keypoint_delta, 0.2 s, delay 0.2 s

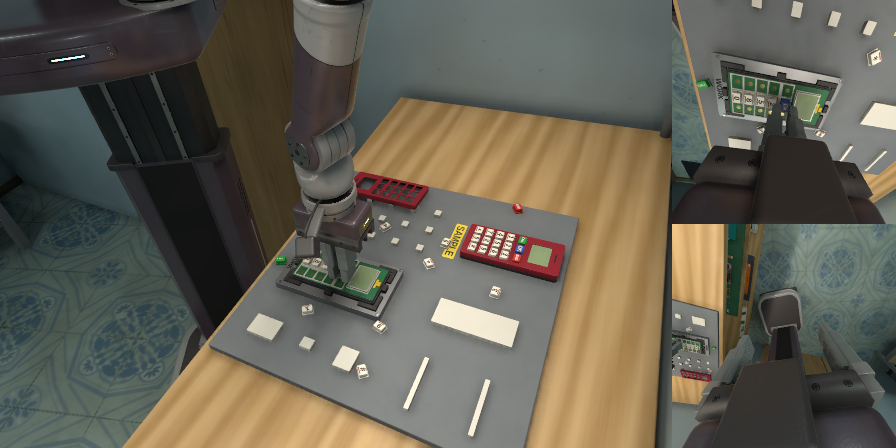R -501 286 377, 0 100 0, -100 0 1, 94. L -55 517 474, 0 100 0, 89 0 -46, 10. Base. Camera 572, -8 67 74, 99 12 0

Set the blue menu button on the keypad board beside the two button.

R500500500500500500500500500 L500502500495500502503500498 B500500500
